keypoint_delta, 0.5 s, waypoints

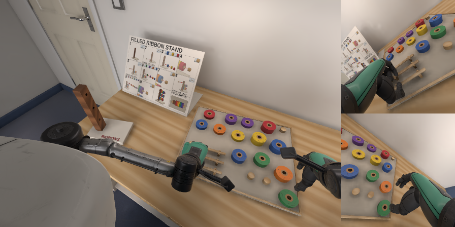R 358 492 198, 1 100 1, 62 -1 79, 57, tips 15 11 124, 23 82 126, 6 83 125, -10 40 66, -21 39 60. L 77 558 284, 5 99 14, -37 15 -92, 10, tips 18 -29 106, 18 -65 107, 6 -44 74, -10 -40 66, -21 -39 60. Base. Camera 601, -3 72 69, 100 4 0

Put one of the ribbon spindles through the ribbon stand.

R500500500497499497503499504t500500500i500500500m500500500r500500501l500500500 L501528498501499505498500497t501500500i500500500m500500500r500500500l500500501 B500500500
